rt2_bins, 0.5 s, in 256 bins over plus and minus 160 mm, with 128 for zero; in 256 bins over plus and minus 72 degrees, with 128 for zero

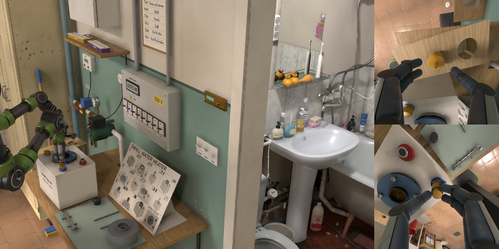R 485 6 271, 0 0 -100, -73 -68 0, 17, tips 0 -18 145, 12 16 147, -12 16 147. L 649 322 227, 0 0 -100, 92 -40 0, 56, tips 0 37 145, 12 -36 147, -12 -36 146. Base. Camera -407 -1610 1207, 68 62 -40, 67 -74 1

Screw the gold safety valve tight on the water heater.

0 127 128 128 128 128 139 213 128 128 129 128 129 128 128 129 128 128 128 128 128 128 128 141 128 128 128 128 128 128 128 128 128 128 128 128
